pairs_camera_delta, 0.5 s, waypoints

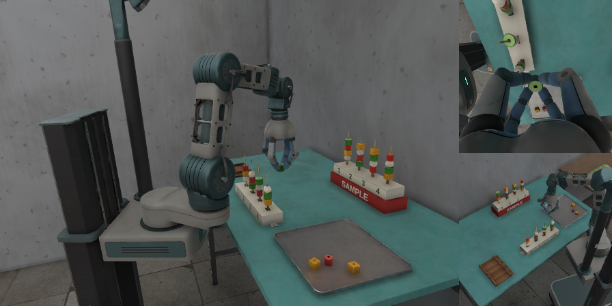R 177 37 1084, 7 95 29, 78 13 -61, 24, tips 0 -21 156, 21 0 157, 0 21 157, -21 0 157. Base. Camera 574, -6 -95 -29

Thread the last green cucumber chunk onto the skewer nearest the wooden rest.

position x=-87 y=-84 z=+149 rotation rx=+0.2 ry=-0.1 rz=+0.2 grip=-15 thumb thumb_x=+0 thumb_y=+4 thumb_z=-2 index index_x=-7 index_y=+0 index_z=-3 middle middle_x=+0 middle_y=-7 middle_z=-3 ring ring_x=+6 ring_y=+0 ring_z=-3
